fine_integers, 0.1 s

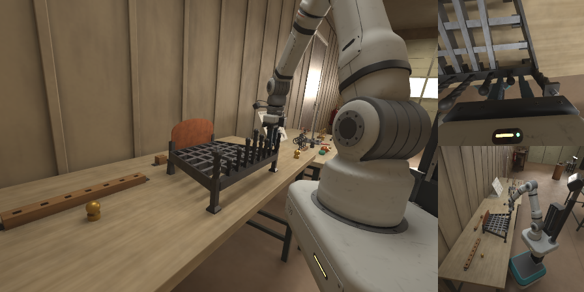R 141 -436 137, -3 -4 -100, -58 -82 5, 32. Base. Camera 339 382 329, 2 -97 -26, -100 -4 7
14096,-43623,13736,29513,-9358,-193,3246,0,0,0

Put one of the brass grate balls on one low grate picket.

13749,-44054,17972,29509,-9363,-214,5646,3,-5,-1
